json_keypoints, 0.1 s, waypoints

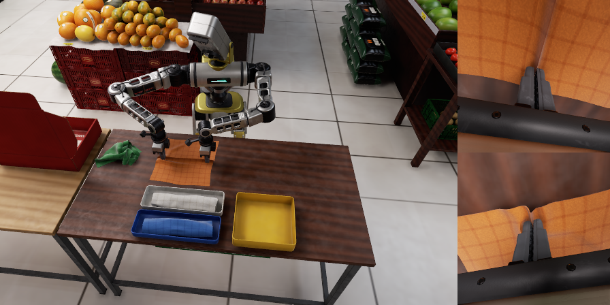R 372 -294 21, 0 0 -100, -99 13 0, 2. L 401 -70 20, 0 0 -100, -99 13 0, 2. Base. Camera 1448 -10 1159, -69 3 -72, 4 100 0
{"right": {"points": [371.6, -294.0, 141.3, 382.6, -295.2, 21.2, 360.5, -292.2, 21.3]}, "left": {"points": [400.9, -70.5, 139.9, 390.0, -68.9, 19.9, 412.1, -71.8, 19.9]}, "base": [0.0, 0.0, 0.000]}

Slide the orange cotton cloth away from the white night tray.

{"right": {"points": [370.9, -293.0, 183.5, 381.8, -294.4, 63.6, 360.4, -291.2, 63.5]}, "left": {"points": [400.6, -69.9, 183.4, 390.5, -68.6, 63.4, 411.5, -71.2, 63.4]}}
